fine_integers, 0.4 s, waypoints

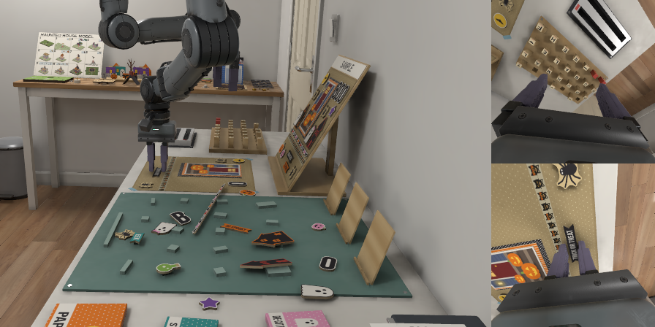R 92 17 819, 1 0 -100, -87 50 -1, 22. L 430 259 993, 0 0 -100, 0 100 0, 94. Base. Camera -387 -1173 1214, 52 81 -29, 85 -53 4
9179,1685,81881,-15686,27177,-64,2198,43031,25933,99272,-1,-31416,0,9400,0,0,0

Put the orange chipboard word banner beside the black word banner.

9106,-2843,84566,-15054,27526,-57,6198,43010,25937,99261,0,-31415,-1,9400,-2,-17,-1
